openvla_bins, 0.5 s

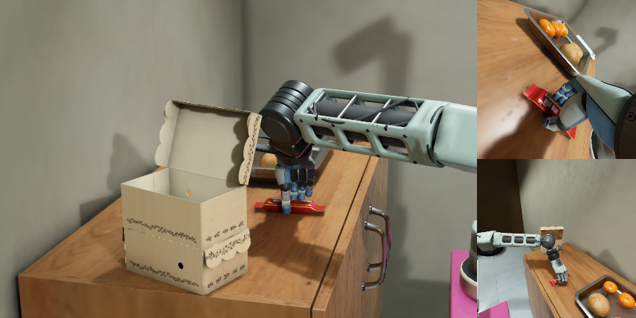R 87 78 1376, 2 96 28, 13 -28 95, 37, tips 13 15 105, 17 64 106, 3 64 105, -10 66 103, -24 66 92. Camera 462, -1 -96 -27

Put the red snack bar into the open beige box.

128 128 128 128 128 128 51 128 130 128 128 125 128 128 123 128 128 120 128 128 121 128
